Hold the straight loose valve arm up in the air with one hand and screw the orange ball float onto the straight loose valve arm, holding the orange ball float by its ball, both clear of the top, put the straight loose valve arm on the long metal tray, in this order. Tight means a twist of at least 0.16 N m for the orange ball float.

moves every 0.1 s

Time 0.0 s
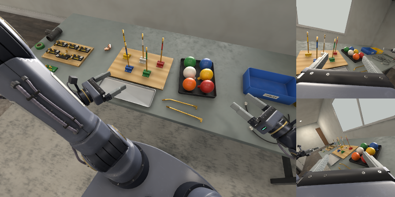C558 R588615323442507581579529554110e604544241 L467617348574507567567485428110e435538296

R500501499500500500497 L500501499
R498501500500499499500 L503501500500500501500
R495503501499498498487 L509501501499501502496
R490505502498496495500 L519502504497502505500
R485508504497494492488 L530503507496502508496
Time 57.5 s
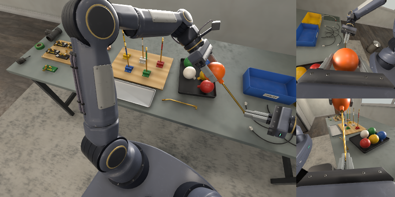C558 R601632317426543552558500582003e610550246 L566602341567557452447491416073e470542322

L499500499532528476500
L499500499532528476500
L499501499533529475500
L499501499532528475500
L500500499531528476500
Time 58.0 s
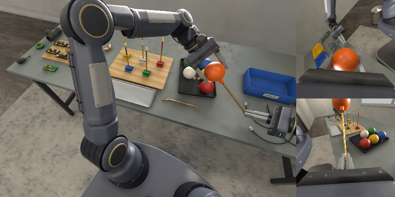C558 R601632317426543552558501581003e610550246 L566602341567557452426560470073e467544325

L500500499532528476500
L499501499532528475500
L499501499533529475500
L500500499532528476500e492509509
L500500499532528475500
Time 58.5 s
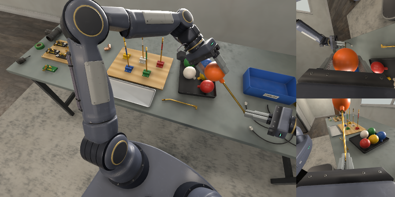C558 R601632317426542553558501581003e610550246 L566602341566558453465580549073e463547329

L499500499531528475500
L499500498532528475500
L500500498531527476500
L500500499524522481500
L500500499517516486500
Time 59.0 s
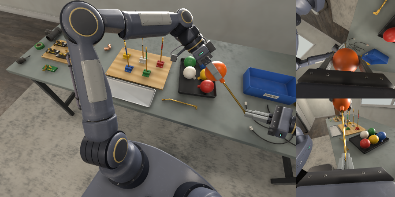C558 R601632317426542553558501581003e610550246 L566602341567558453524543587073e459552332

L499500498515514488500
L499500498514514489500
L499501498514513489500
L499501498513513489500
L499500498514514489500
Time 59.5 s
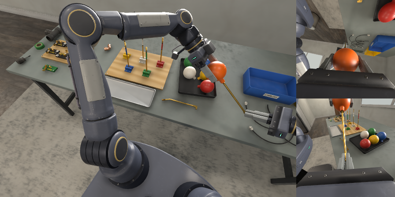C558 R601632317426542552558501582003e610550246 L566602341567558453551510585073e457554335

L500500499514514489500
L500501498514514489500
L499501498514514489500
L499500498514513489500
L499500498514513489500
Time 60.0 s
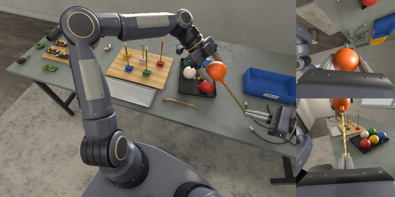C558 R601631317426542552558500582003e610550246 L566602341567557453569476569073e456557337

L499500498514514489500
L499501498514514489500
L499501498514513490500
L499501498514513490500
L499501499511511492500
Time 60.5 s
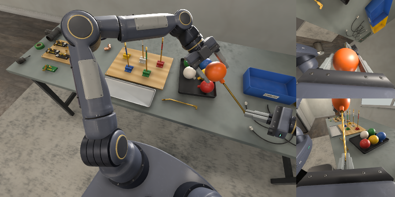C558 R601632317426542553558500581003e610550246 L566602341567557453574447541073e454561340

L499501499507507495500
R499501499500500500500 L499500499497497502500
hold
hold
hold
hold
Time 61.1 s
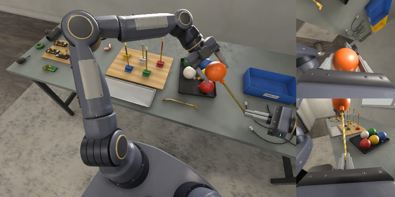C558 R600632317426542552558500582003e610550246 L566602341567557453574448542073e454561340

L499501499501501499500
L499501499504503497500
L499500499505504496500
L499500499505504496500
L499500499504503497500
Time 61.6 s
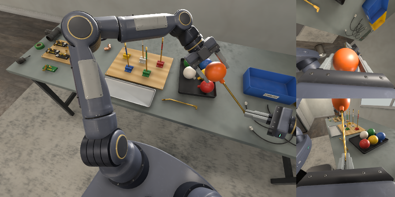C558 R601632317426542553558499581003e610550245 L566602341567557453574442535073e453561341

hold
hold
L499501500500501500523
hold
L499501499501500499500
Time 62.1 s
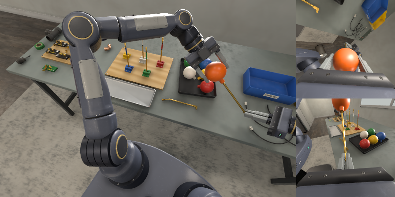C558 R601632317426542553559499581003e610550245 L566602341567557453574442534073e454562341

hold
R499500499
hold
L499500500500501500514
L496497502
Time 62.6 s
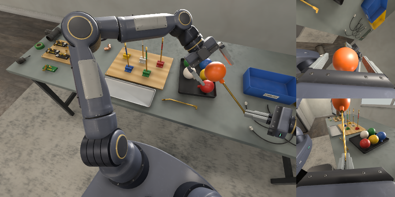C558 R601632317426542553558500581003e610550246 L566601341567557453574441534110e453562341

L491493505500500500500
L483487511
R498500500 L475481516501499500500
R493501502500499500500 L469479521503498501500
R486503505500499499500 L466480524504497503500
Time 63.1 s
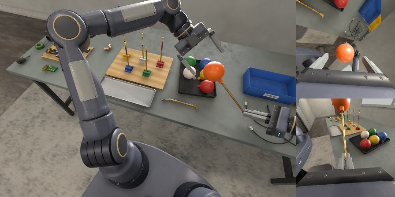C558 R599632317426543552558500582003e610550246 L553592350568559456574441534110e447559336

R474505510499498497500 L463482527507495505500
R463506514498497496500 L463486528510494506500
R455507517498497495500 L460487530512493507500
R453508518498497495500 L461488530512492507500
R451508519498496495500 L464489527511492506500
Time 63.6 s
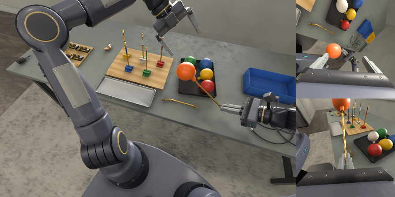C558 R577636326427551546553498585003e604547250 L533584366564573478576444533110e440550325

R450508520498496495500 L468490524510493505500
R450508520498496495500 L477494517508495505500
R450508519498496495500 L486496510505497503500
R450509519498497496500 L493499504
R451509519498497496500
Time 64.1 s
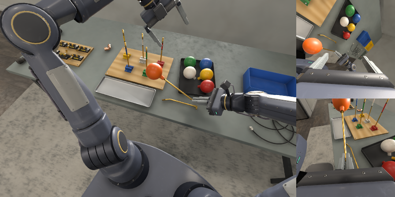C558 R550640337430560538547498588003e596547262 L524581373561578489577445532110e439547319

R452508519498496495500
R451507520498496495500
R451508520498497495500
R452508519498497495500
R452509519498496495500
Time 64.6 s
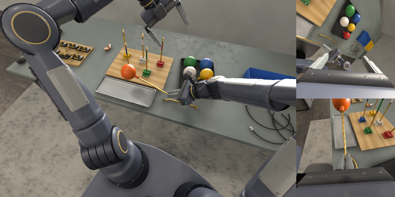C558 R523645348434569530540498592003e581549277 L524581373561578489577445532110e439547319

R455510518498496495500
R459513516498497496500
R465516513498497496500
R472522510498497496500 L501500498
R476525508499497496500
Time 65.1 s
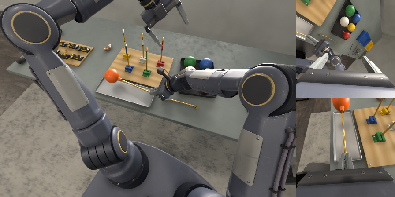C558 R503654355439576523534499594003e561555288 L524581373561578489577445532110e439547319

R481526507499497497500
R484522506499498498500
R488516504499499498500
R492509502500499499500
R497504500
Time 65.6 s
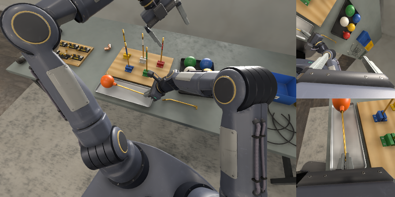C558 R496663358442579519530499595003e551562295 L524581372561578489577445532110e439547319

R500502499500500500500
hold
hold
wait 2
R501500499
R502500498 L501500498
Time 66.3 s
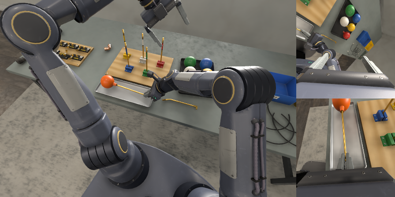C558 R496663358443580519531499595003e551563295 L524581372561578489577445532110e439547319

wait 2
R500500499
hold
R501501500
R501503500501500500500
R501505501 L501501498
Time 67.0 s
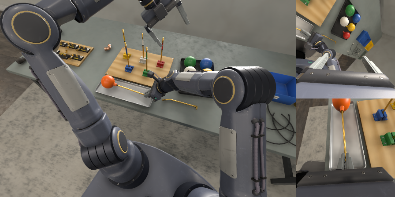C558 R496664358443580520531499595003e551563295 L524581372561578489577445532110e439547319

R500506501501500501500
R500506500
R500505499
R500505499 L500500498
R500506499
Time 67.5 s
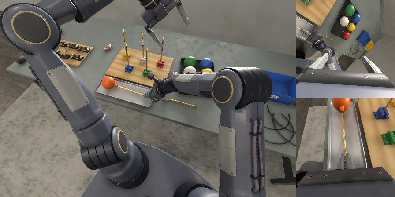C558 R496667359442579520531498595003e552565297 L524581372561578489577445532110e439547319

R500506499
R500505499
R500505499
R501506499
R501500499
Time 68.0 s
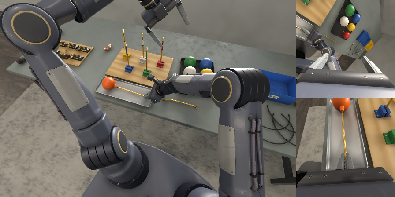C558 R496669359442579520531498595003e552567298 L524581372561578489577445532110e439547319

hold
hold
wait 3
R500500498500500500519
hold
hold
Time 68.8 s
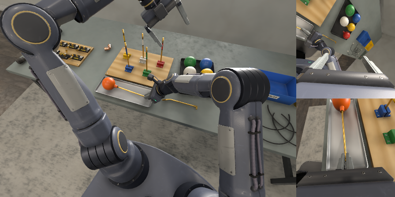C558 R496669359442579520531498595010e552566297 L524581372561578489577445532110e439547319

hold
hold
hold
hold
R501498499
R502495499501500500503
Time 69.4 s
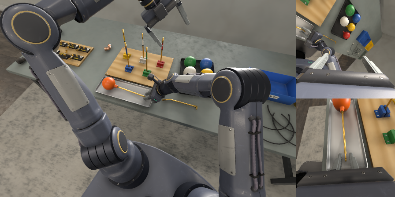C558 R496668359442579520531498595022e552566297 L524581372561578489577445532110e439547319

R503489498
R505483497500500500514
R507475496
R510469495500500500527
R513464494
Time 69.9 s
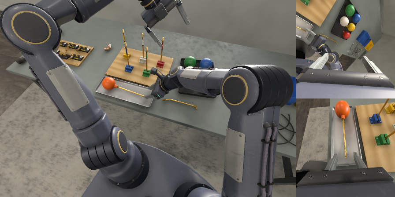C558 R500655357442579520531498595053e554558291 L524581372561578489577445532110e439547319

R513462494500500500517
R512465494
R512468494500500500505
R509478496
R505486497
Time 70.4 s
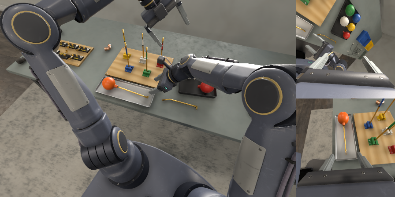C558 R506639355443579520531498595072e556548282 L524581372561578489577445532110e439547319

R502494498
hold
hold
hold
hold
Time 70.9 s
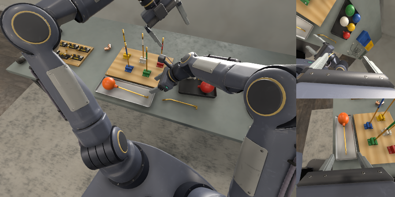C558 R506638355443579520531498595072e556547281 L524581372561578489577445532110e439547319

hold
hold
hold
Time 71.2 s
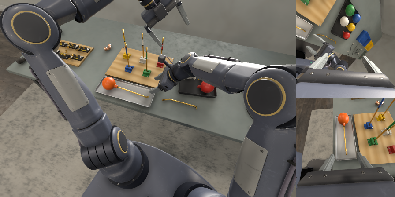C558 R506638355442579520531498595072e556547281 L524581372561578489577445532110e439547319

R500501498
done
